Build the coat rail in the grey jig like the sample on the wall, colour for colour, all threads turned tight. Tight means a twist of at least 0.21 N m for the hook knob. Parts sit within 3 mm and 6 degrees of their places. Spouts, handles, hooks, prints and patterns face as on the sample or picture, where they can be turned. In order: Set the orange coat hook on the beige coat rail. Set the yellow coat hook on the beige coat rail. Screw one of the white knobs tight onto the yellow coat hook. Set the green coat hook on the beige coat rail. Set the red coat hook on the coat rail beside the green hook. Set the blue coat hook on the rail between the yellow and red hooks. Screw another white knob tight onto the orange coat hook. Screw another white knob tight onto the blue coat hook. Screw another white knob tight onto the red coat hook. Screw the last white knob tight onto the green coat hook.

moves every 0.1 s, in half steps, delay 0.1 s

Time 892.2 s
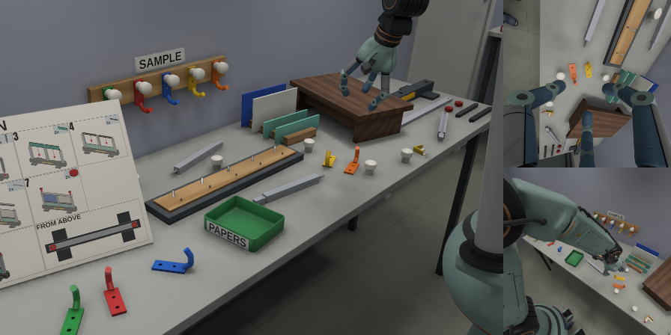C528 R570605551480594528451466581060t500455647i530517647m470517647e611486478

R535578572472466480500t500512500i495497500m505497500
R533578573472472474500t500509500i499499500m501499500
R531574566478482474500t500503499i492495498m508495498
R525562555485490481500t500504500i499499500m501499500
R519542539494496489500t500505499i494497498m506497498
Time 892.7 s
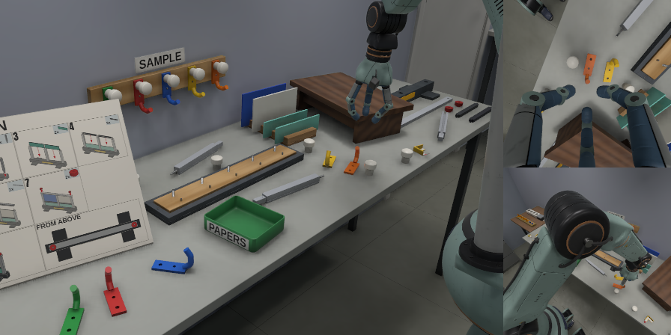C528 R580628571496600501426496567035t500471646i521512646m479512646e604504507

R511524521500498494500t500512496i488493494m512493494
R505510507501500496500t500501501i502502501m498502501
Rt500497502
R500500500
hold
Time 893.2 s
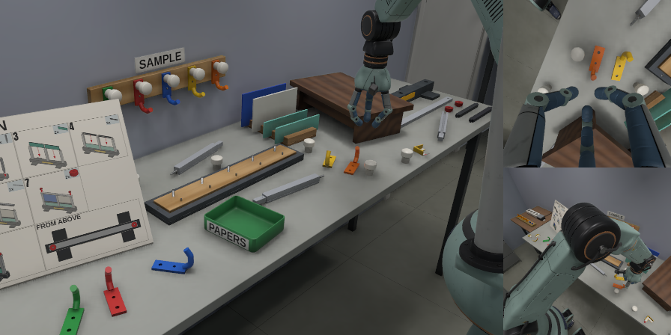C528 R582632575500600500425500566031t500475647i520512646m480512646e602511514

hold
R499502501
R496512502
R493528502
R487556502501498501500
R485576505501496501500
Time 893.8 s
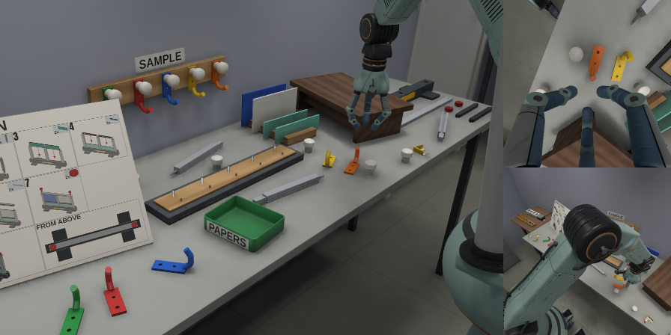C528 R582634575500600500425500566035t500474647i522513647m478513647e601512515

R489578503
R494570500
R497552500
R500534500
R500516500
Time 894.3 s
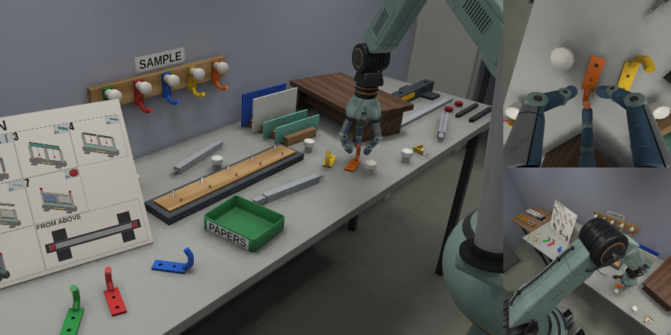C528 R579654576500600500424500565035t500474647i522513647m478513647e598524523

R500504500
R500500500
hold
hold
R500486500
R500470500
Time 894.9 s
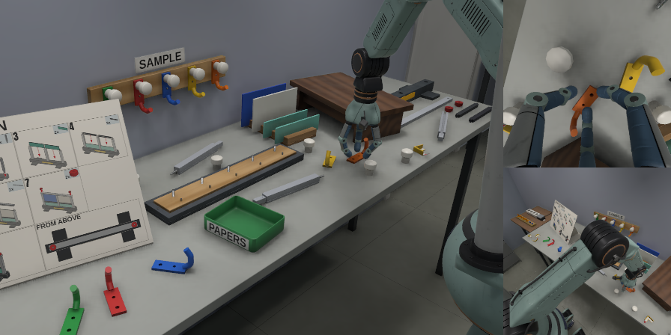C528 R579655576500600500424500565035t500474647i522513647m478513647e597525524

R500450500
R500436500
R500444500
R501462499
R500482500
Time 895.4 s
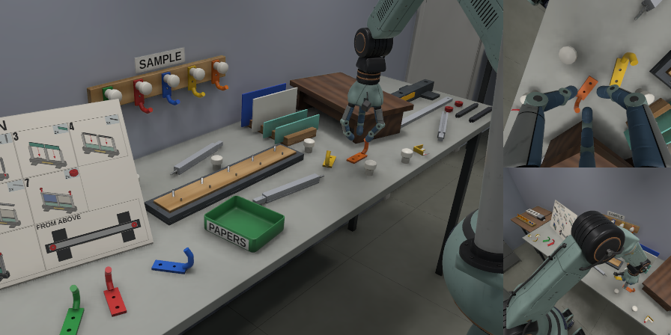C528 R579642576500600501424499565035t500474647i522513647m478513647e599517519

hold
hold
hold
hold
R508502510500502500500
R515506522500506500500
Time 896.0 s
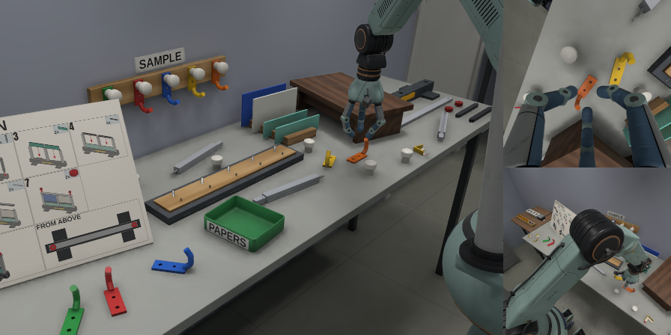C528 R579641576500600500424500565035t500474647i522513647m478513647e600516518

R526510537499524501500
R533512549500540500500
R535522551500542500500
R529532543500534500500
R517544526500518500500
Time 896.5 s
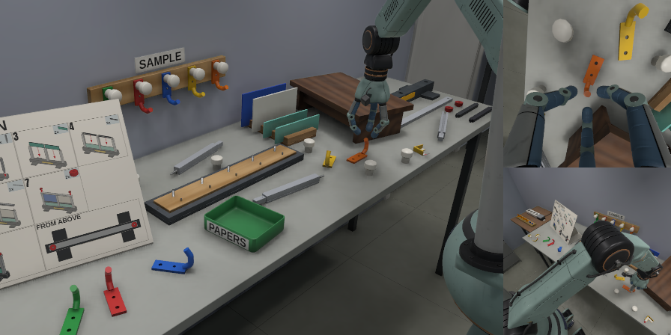C528 R587645587499600500444500583035t500474647i522513647m478513647e603522524

R506550511501506499500
R501544501
R499530499
R499514499
hold
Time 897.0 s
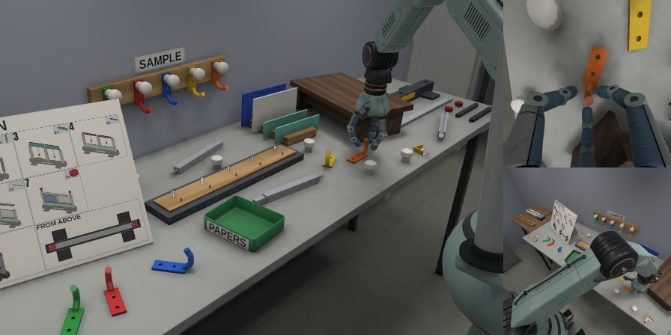C528 R588655589500600500448500586035t500474647i522513647m478513647e603531529

hold
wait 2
Rt500506500i495497500m505497500
hold
Rt500506500i495497500m505497500
Rt500506500i495497500m505497500
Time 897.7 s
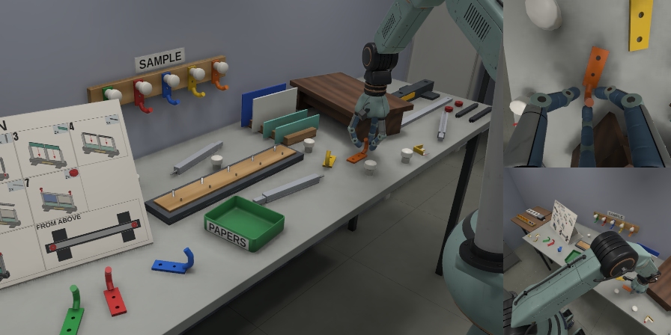C528 R588655589500600500448500586026t500480647i518511647m482511647e603531529

Rt500506500i495497500m505497500
Rt500506500i495497500m505497500
Rt500506500i495497500m505497500
Rt500506500i495497500m505497500
Rt500502499i497498499m505496499
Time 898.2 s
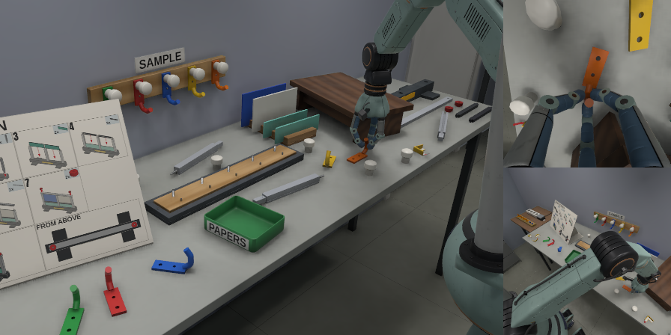C528 R588655589500600500448500586010t500488647i512507647m488507647e603531529

Rt500504497i494496496m506496496
Rt500511494i486492491m513492491
Rt500517491i480489486m520489486
R500492500t500517490i480488486m520489486
R500480500t500516491
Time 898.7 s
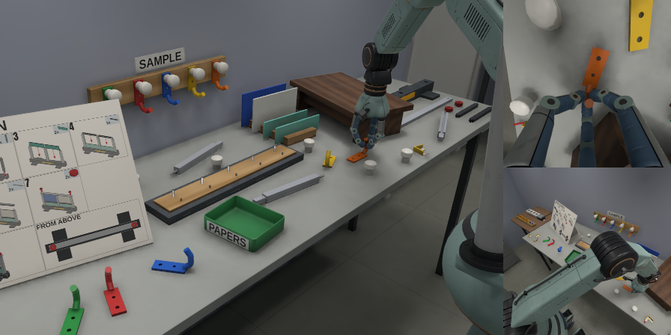C528 R588655589500600500448500586006t500490646i510506646m490506647e603531529

R496458499500502500500
R488432495501504501500
R468424485513516506500
R443434470532538515500
R432454462537560525500
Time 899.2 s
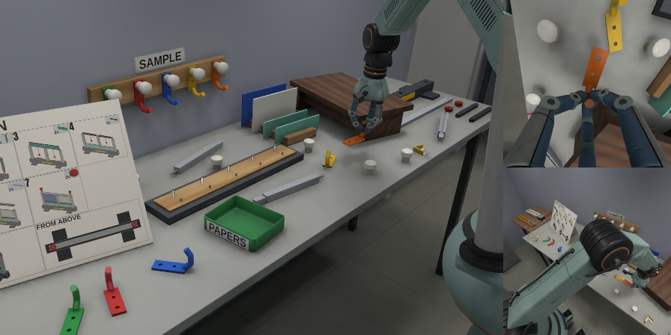C528 R583641587497600508457491590006t500490646i510506646m490506646e603521523

R432472465530578533500
R438484470516592536500
R442486474497596536500
R441486476482594529500
R438484476468590517500
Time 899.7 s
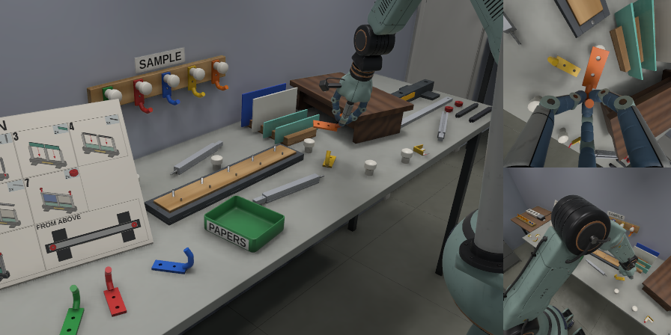C528 R565634579486594530537477590006t500490646i510506646m490506646e598508509

R438486476459580506500
R435484476459566495500
R435486476465546487500
R439494477477526490500
R451506480488514495500
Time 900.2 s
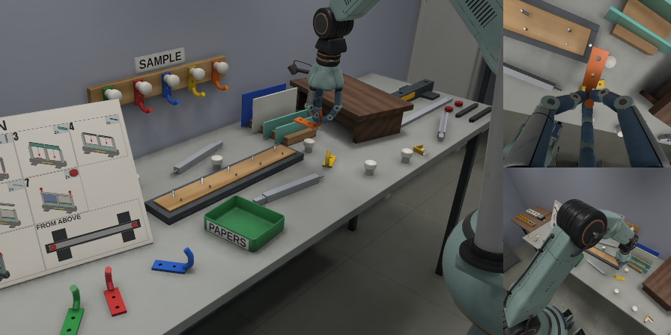C528 R548630571498600504583499556006t500490646i510506646m490506646e589514510

R471516487496506499500
R487520494
R496512499
hold
R500500500
